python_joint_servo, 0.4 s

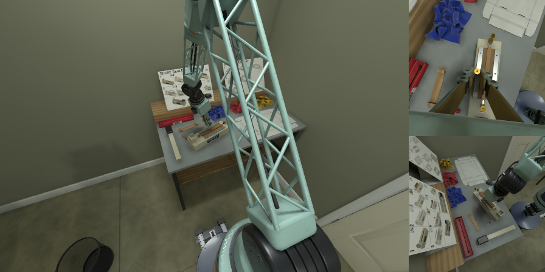R joints 2 43 110 -45 28 113, 787 -142 117, 9 -33 -94, -96 -27 0, 18. Torso joints 161. Camera 55 180 792, 65 -26 -71, -37 -93 0
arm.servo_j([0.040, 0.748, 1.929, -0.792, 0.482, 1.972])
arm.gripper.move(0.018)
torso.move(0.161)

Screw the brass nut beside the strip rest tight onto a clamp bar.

arm.servo_j([0.117, 0.770, 1.778, -0.211, 0.555, 1.362])
arm.gripper.move(0.010)
